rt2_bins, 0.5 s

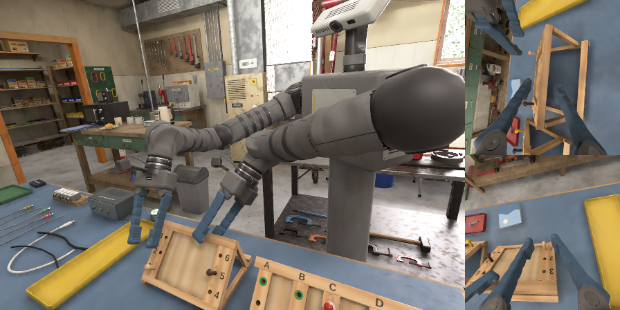R 709 67 126, 37 44 -82, 68 -73 -7, 40. L 565 104 111, 67 3 -74, -65 -45 -61, 50. Camera 668 593 464, -33 -89 -30, -92 37 -8

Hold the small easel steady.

0 128 128 128 128 128 128 173 128 128 128 128 128 128 231
